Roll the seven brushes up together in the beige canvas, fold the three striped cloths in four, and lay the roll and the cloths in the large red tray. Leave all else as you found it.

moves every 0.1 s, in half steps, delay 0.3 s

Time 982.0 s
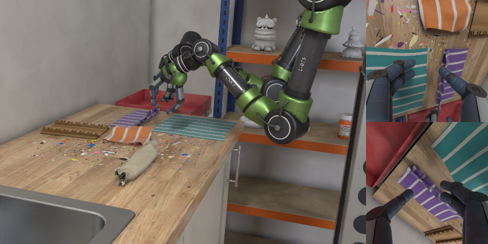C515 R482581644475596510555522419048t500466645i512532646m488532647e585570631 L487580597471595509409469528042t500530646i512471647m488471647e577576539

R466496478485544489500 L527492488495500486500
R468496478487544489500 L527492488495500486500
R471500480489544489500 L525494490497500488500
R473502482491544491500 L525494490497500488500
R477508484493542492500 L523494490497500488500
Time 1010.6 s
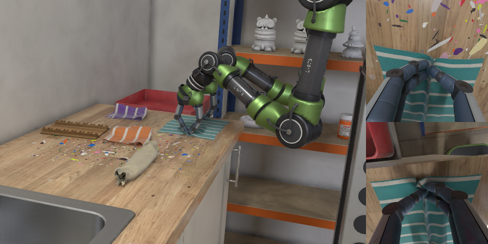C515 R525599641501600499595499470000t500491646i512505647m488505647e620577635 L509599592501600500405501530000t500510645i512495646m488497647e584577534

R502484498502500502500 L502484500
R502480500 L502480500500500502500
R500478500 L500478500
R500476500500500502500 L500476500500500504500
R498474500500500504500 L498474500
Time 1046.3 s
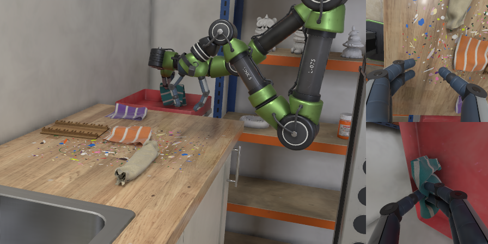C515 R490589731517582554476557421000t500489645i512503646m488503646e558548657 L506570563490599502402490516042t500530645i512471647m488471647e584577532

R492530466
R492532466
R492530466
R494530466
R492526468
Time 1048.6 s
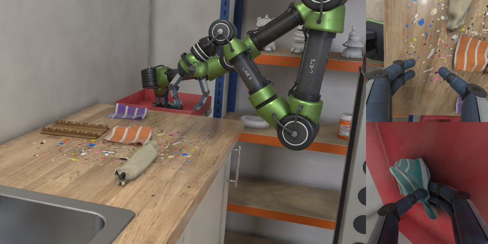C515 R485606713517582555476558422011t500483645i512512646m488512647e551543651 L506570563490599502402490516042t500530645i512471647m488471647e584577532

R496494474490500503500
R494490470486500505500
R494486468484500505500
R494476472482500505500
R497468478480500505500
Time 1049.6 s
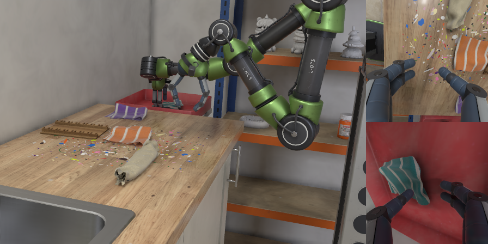C515 R482601704513590541473543414048t500467646i512532647m488532647e554547649 L506570563490599503402490516042t500530645i512471647m488471647e584577532

R504452494484500505500
R504456496486500505500
R504460496488500505500
R504464498490500503500
R504468498490500503500
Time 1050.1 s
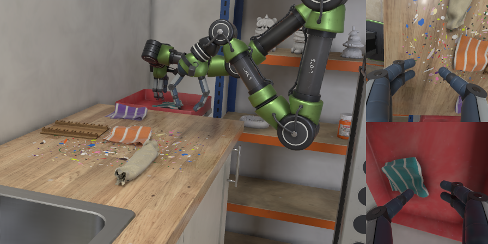C515 R482592702509595529472531409048t500467646i512532647m488532647e556549650 L506570563490599502402490516042t500530645i512471647m488471647e584577532

R502472498492500503500
R502476500492500503500
hold
hold
hold
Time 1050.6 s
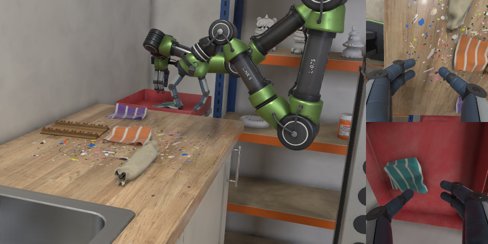C515 R482584701506598521471522407048t500467646i512532647m488532647e556548652 L506570563490599502402490516042t500530645i512471647m488471647e584577532

hold
hold
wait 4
B501504500
B504516500
B508531500
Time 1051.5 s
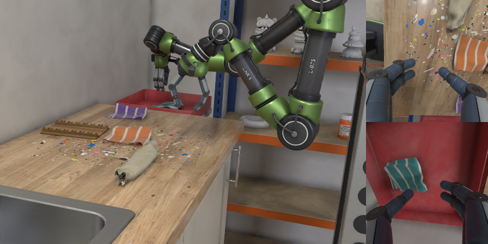C515 R482582701506598519471520406048t500467646i512532647m488532647e556548652 L506570563490599502402490516042t500530645i512471647m488471647e584577532

B511539500
B510538501
B507527501
L509496507500500500500
hold
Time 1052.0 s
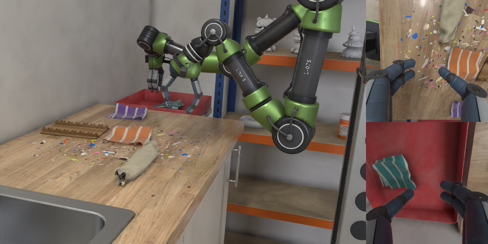C515 R475582689506598519471520406048t500467646i512532647m488532647e550548642 L498570551490599502402490516042t500530645i512471647m488471647e578577522

hold
hold
hold
hold
hold
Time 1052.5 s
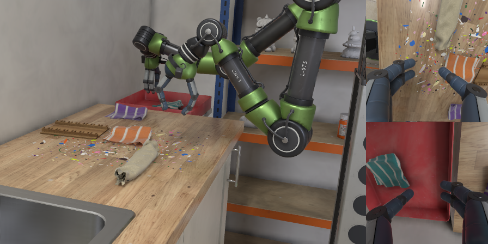C515 R473583687506598518471519406048t500467646i512532647m488532647e546548637 L497569549490599502402490516042t500530645i512471647m488471647e574577516

hold
hold
hold
hold
hold
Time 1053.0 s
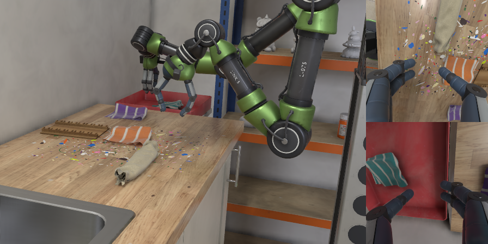C515 R472582685506598519471520406048t500467646i512532647m488532647e546548636 L496570547491600503402490516042t500530645i512471647m488471647e574577516

hold
R502496494500496500500t500501500m500499500 L500498494
R501496492498490500500t500505499i500497499m500496499 L499498490500498500500
R503494486498484502500t500503500i500497500m500497500 L497498484500494500500
R501492480498478502500t500503500 L495498480500492500500
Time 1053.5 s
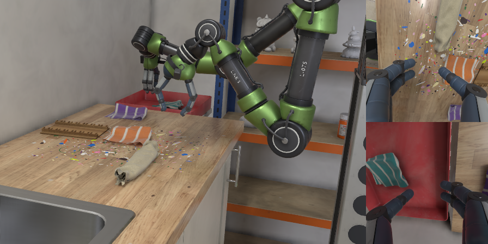C515 R472582685506598519471520406048t500467646i512532647m488532647e546548637 L496570547490600503402490516042t500530645i512471647m488471647e574577516

R500490474496472502500t500500501 L492496472502492500500
R500490468496466502500 L492496466502490500500
R497488462494460502500t500499500 L489496463502488500500
R497490458494456502500 L489496459502488500500
R497490456494454502500 L487494457500486500500
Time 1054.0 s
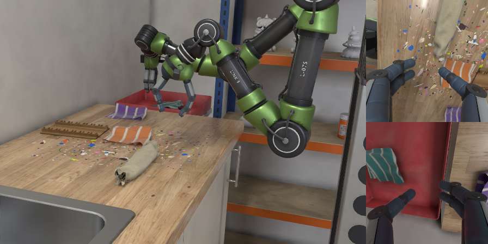C515 R472581682502598518484518403042t500470646i512529646m488529647e549551635 L495570543491600503401490512042t500530645i512471647m488471647e574577516

R499492454494452502500 L487494455500486500500
R499492454494450502500 L487496457500486500500
R497494452492450503500 L489498457502486500500
R497496452494452500500 L489498457502486500500
R497498450494452500500 L489498459502486500500
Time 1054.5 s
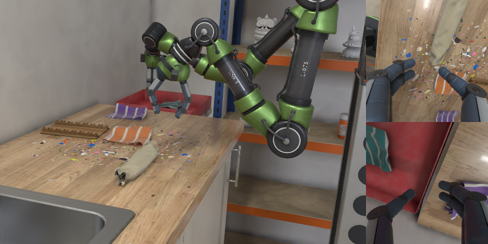C515 R471580673496599513516514402042t500470646i512529646m488529647e554556632 L492569535491600503400491503042t500530645i512471647m488471647e572577516

R497500450496452498500 L489498459500486500500
R497502450496452496500 L491498458500484500500
R495504450496452494500 L493498458500484500500
R495504448498450494500 L493500460500484500500
R496506446498450494500 L493500460500484500500
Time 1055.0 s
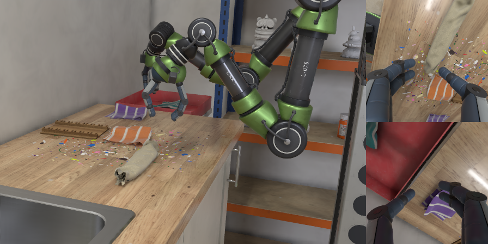C515 R469579663493599507549510413042t500470646i512529646m488529647e559561629 L489569526491600503401491492042t500530645i512471647m488471647e571577515

R496508446498450496500 L495500460502484500500
R494510446496452496500 L495498458502484500500
R494512446496452494500 L497498460502486500500
R495514448498456494500 L498498464500486500500
R497514452498458494500 L498498468500486500500
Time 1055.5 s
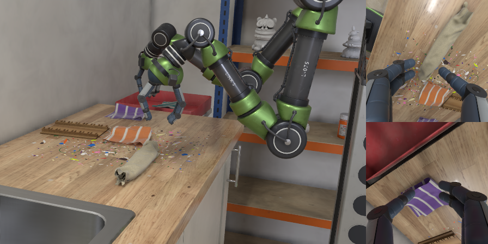C515 R468581653495600504574506433042t500470646i512529646m488529647e562562627 L488569519491600503402491482042t500530645i512471647m488471647e570577514

R497512458498464496500 L498498472500488500500
R498510466498470498500 L500498476500490500500
R498508472498476498500 L501500482
R501506478498482498500 L501500486500494500500
hold
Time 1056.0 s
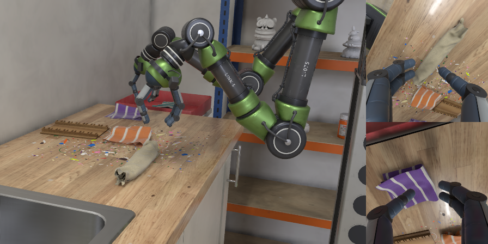C515 R467584642499600501592501461042t500470646i512529646m488529647e562563625 L487569511491599503404492471042t500530645i512471647m488471647e569577514

L502498496
hold
hold
R500506502
R500514502500500502500
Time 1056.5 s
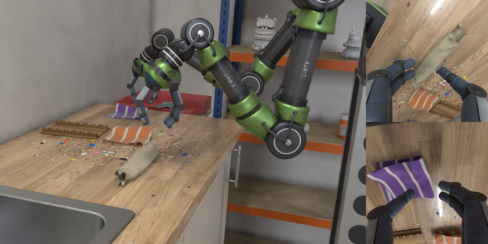C515 R467585638500600500595500470042t500470646i512529646m488529647e562563624 L486569508491600503405492468042t500530645i512471647m488471647e568577513

R498524504
R498530504502500504500
R498536504502500504500
R498540502
R500540502500500504500
R502538500500500504500
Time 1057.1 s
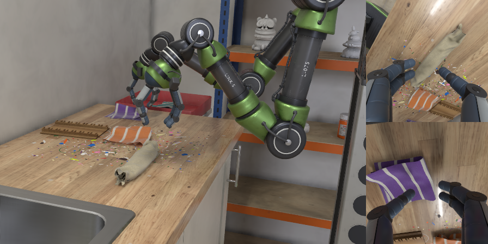C515 R466588639499600500595501470042t500470646i512529646m488529647e564564624 L486569508491600503405492468042t500530645i512471647m488471647e568577513

R502530500
R502524500
R502516500
R504512502
hold
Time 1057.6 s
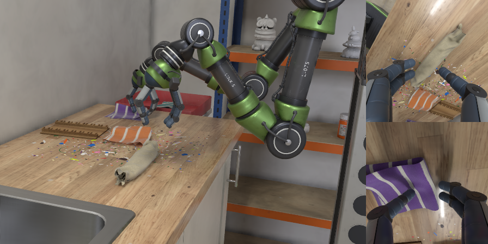C515 R465596639497600501595503470042t500470646i512529646m488529647e567566624 L486569508491600503405492468042t500530645i512471647m488471647e568577513

hold
R502500500
Rt500501500
hold
hold
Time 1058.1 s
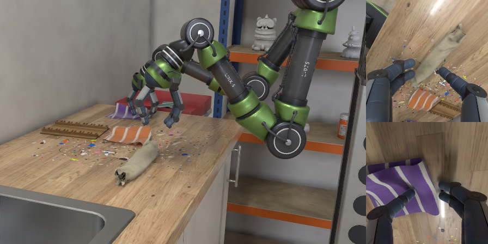C515 R466599639497600501595504470042t500469646i512529646m488529647e567566624 L486569508491600503405492468042t500530645i512471647m488471647e568577513

Rt500505500i500495500m500495500
hold
Rt500505500i500495500m500495500
Rt500505500i500495500m500495500
Rt500505500i500495500m500495500
Rt500505500i500495500m500495500
Rt500505500i500495500m500495500
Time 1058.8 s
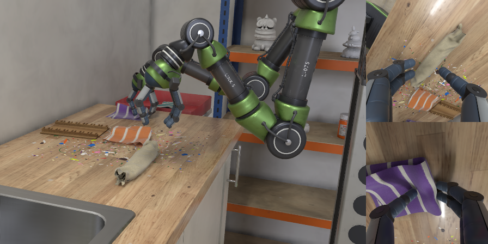C515 R465599639496600501595504470033t500474646i512524646m488524647e567566624 L486569508491600503405492468042t500530645i512471647m488471647e568577513

Rt500505500i500495500m500495500
Rt500505500i500495500m500494500
Rt500505500i500495500m500494500
Rt500505500i500495500m500494500
R502502500500500500500t500506500i500495500m500494500
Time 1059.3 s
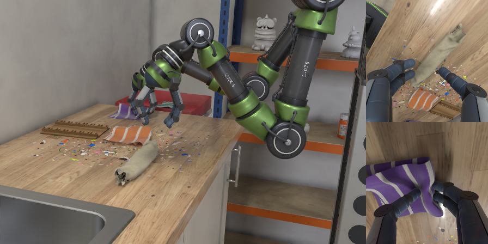C515 R465599639496600501595504470019t500481646i512517647m488517647e567566624 L486569508491600503405492468042t500530645i512471647m488471647e568577513

Rt500506500i500494500m500494500
Rt500506500i500494500m500493500
Rt500501499i500494499m500493499
Ri500494499m500492499
Ri500494499m500492498
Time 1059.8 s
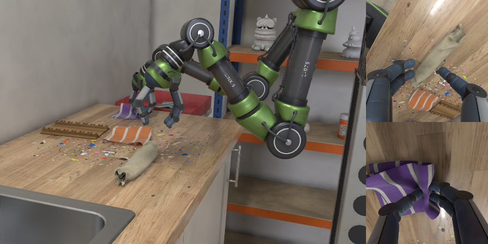C515 R465598639496600501595504470009t500485646i512512647m488511648e567566624 L486569508491600503405492468042t500530645i512471647m488471647e568577513

Ri500495500m500493499
R502502502i500495500m500495499
Ri500499500m500498499
Rt500505498i500497498m500495498
Rt500507497i500496497m500494497
Rt500507498
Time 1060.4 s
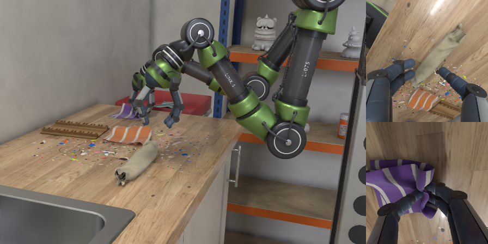C515 R466598639496600501595504470002t500484646i512504647m488503648e567566624 L486569508491600503405492468042t500530645i512471647m488471647e568577513

hold
hold
hold
hold
R502500500i500496499
R504498500t500506498
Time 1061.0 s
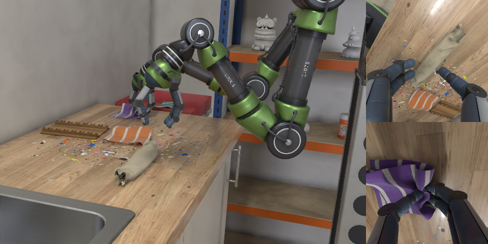C515 R465599639496600501595504470000t500486645i512504646m488502647e567566624 L486569508491600503405492468042t500530645i512471647m488471647e568577513

R502494500t500507498
R502490500i500495498m500494498
R502484502500500502500
R502480502
R500476502500502504500
R498472502
R494468502502502504500
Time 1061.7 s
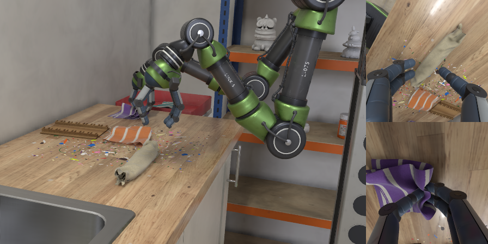C515 R465597639496600501595504470000t500487645i512503646m488502647e567566624 L486569508491600503405492468042t500530645i512471647m488471647e568577513

R492464505502502504500
R490460505502502506500
R488456507502504506500
R487452509502506506500
R485450509502506506500
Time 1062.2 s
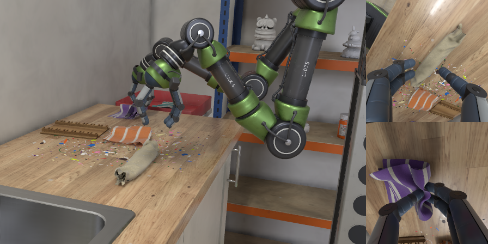C515 R464591640494600502595507469000t500487645i512503646m488502647e566565624 L486569508491600503405492468042t500530645i512471647m488471647e568577513

R483448513502510506500
R481446515503512508500
R479444519503512508500
R480446523503512508500
R480448525505514508500
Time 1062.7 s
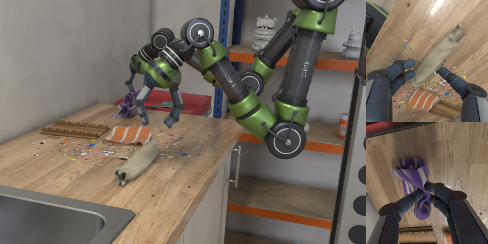C515 R461581642489599504593511465000t500487645i512503646m488502647e562563624 L486569508491600503405492468042t500530645i512471647m488471647e568577513

R482452525504516506500
R486456527502520504500
R490460527502520504500
R492466527502520504500
R494470526502518504500
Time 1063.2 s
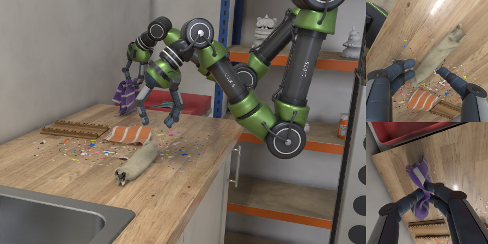C515 R456572646485599507589517457000t500487645i512503646m488502647e557559625 L486569508491600503405492468042t500530645i512471647m488471647e568577513

R496474524502516502500
R498478524502514502500
R499482522502512502500
R501486518500510502500
R501488512
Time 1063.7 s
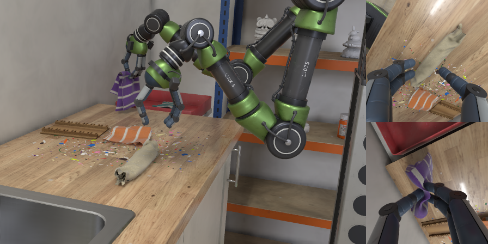C515 R454565652484598511581519445000t500487645i512503646m488502647e552556626 L486569508491600503405492468042t500530645i512471647m488471647e568577513

hold
hold
hold
hold
hold
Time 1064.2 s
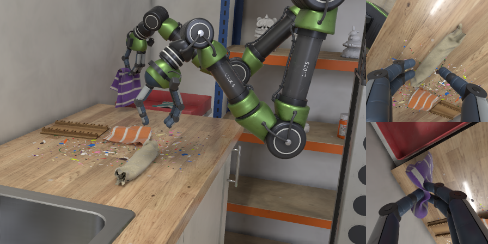C515 R453562655484598512578520441000t500487645i512503646m488502647e551554627 L486569508491600503405492468042t500530645i512471647m488471647e568577513

hold
hold
hold
hold
hold
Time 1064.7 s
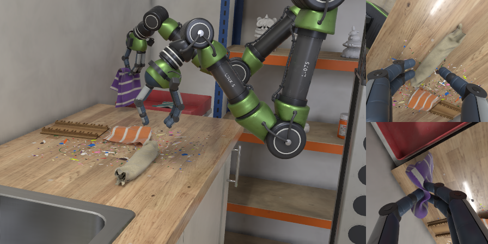C515 R453562655484598512578520441000t500487645i512503646m488502647e551554627 L486569508491600503405492468042t500530645i512471647m488471647e568577513

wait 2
R502498506500504500500
R503496514500506500500
R503496522500510500500
R504494530500512502500
R504494536500516502500
R505492544502518502500
R505492550502522502500
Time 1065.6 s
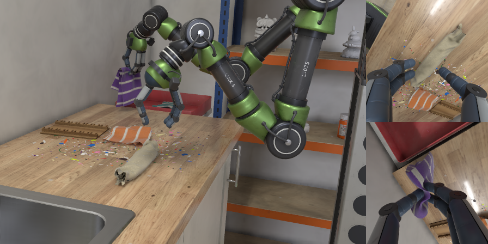C515 R453562657485598513576520439000t500487645i512503646m488502647e550554628 L486569508491600503405492468042t500530645i512471647m488471647e568577513

R506492558502524502500
R508492564502528504500
R509492572502530504500
R511494577502532504500
R513494581502534504500
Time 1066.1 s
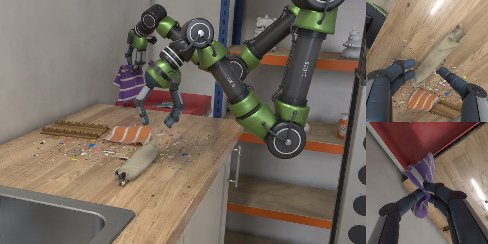C515 R454561667485598516566522428000t500487645i512503646m488502647e549552631 L486569508491600503405492468042t500530645i512471647m488471647e568577513

R516494583502534504500
R516496583502534504500
R518498583502534504500
R518500583502534506500
R520502583504532506500
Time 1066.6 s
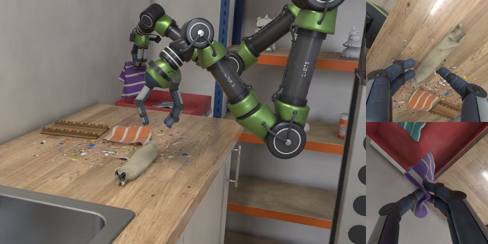C515 R456560681487597520549524416000t500487645i512503646m488502647e547549636 L486569508491600503405492468042t500530645i512471647m488471647e568577513

R520504583504532506500
R520504583504532506500
R521504581504532504500
R521506581504532504500
R523506581504530506500
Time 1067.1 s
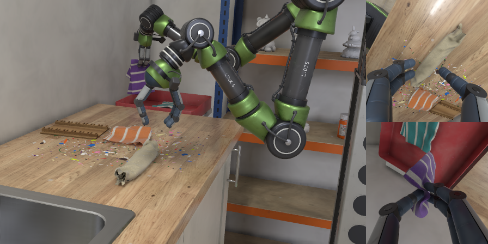C515 R459561701489596525524527407000t500487645i512503646m488502647e545545643 L486569508491600503405492468042t500530645i512471647m488471647e568577513

R525506580504530506500
R525506578506528504500
R525506572506524504500
R525508567506520502500
R522506561506516502500
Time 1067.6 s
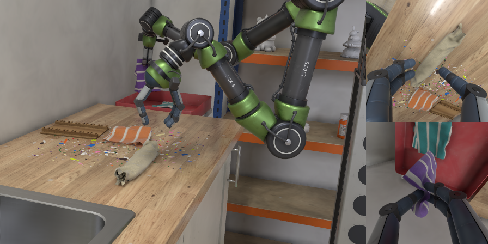C515 R464562718492595529502530405000t500487645i512503646m488502647e544541649 L486569508491600503405492468042t500530645i512471647m488471647e568577513

R520506555506514502500
R517506547506514502500
R515504541504512502500
R512504533504510502500
R512502527504508502500
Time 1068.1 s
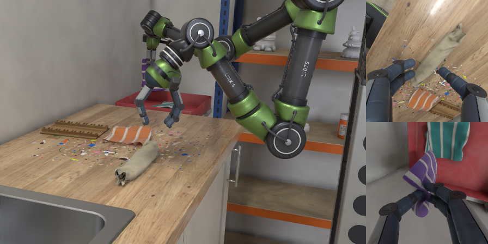C515 R468564731495594534489533406000t500487645i512503646m488502647e544537655 L486569509491600503405492468042t500530645i512471647m488471647e568577513

R509502519
R507500514
hold
R504498502500502500500
hold
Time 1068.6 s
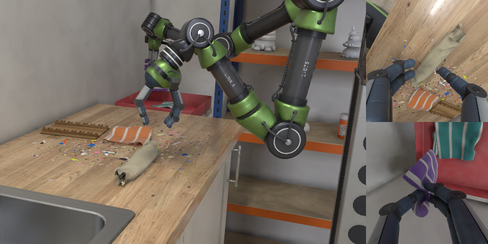C515 R470565738496593537483535408000t500487645i512503646m488502647e543534659 L486569509491600503405492468042t500530645i512471647m488471647e568577513

hold
hold
hold
hold
R502506500e498506500 L502508498e498508500
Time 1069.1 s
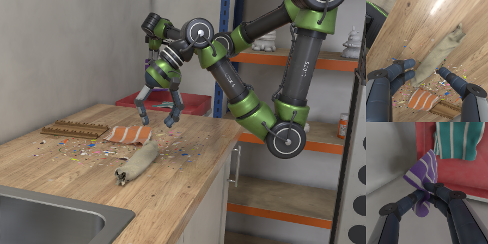C515 R470565739497593537482536408000t500487645i512503646m488502647e543533659 L486569509491600503405492468042t500530645i512471647m488471647e568577513

R502522500e498522500 L502524498e498524500
R502542500e498538500 L502542498e500542500
R502552498e498548500 L502552500e500552500
R502552498e498552500 L502552500e496554500
R502540498e498544500 L502542500e494546500
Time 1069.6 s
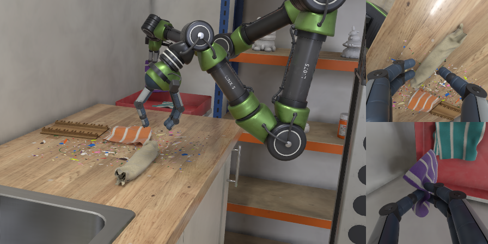C515 R470567739496593537483536408000t500487645i512503646m488502647e543534659 L486570508490599503405492468042t500530645i512471647m488471647e569578513

hold
L502510498
hold
hold
hold
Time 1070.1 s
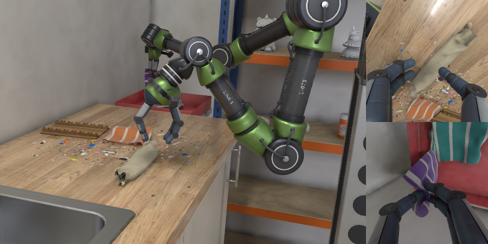C515 R470576739497593537483536408000t500487645i512503646m488502647e543544659 L486580509491600503405492468042t500530645i512471647m488471647e568588513

hold
hold
hold
hold
hold
R500502500502500500500
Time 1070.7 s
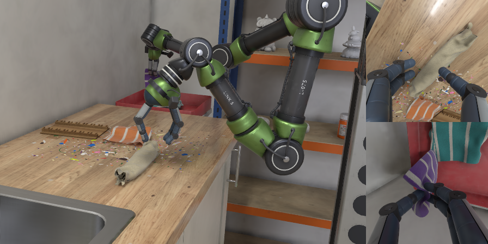C515 R470577739497593537483536408000t500487645i512503646m488502647e543544659 L486580508491600503405492468042t500530645i512471647m488471647e568588513

R498506500
R494512498504502500500
R490514499506504500500
R488520497510506499500
R485524493512506499500
R487530487512504499500
R489532481512502499500
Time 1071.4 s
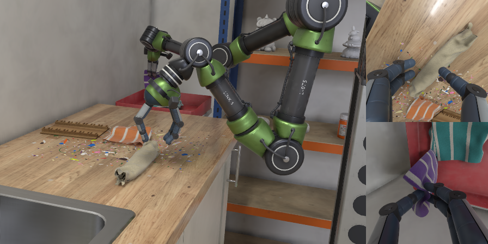C515 R469578739497592538482537409000t500487645i512503646m488502647e542543659 L486580508491600503405492468042t500530645i512471647m488471647e568588513

R492532474510502499500
R492530470510502499500
R492530468508502497500
R492528466508500497500
R492528466
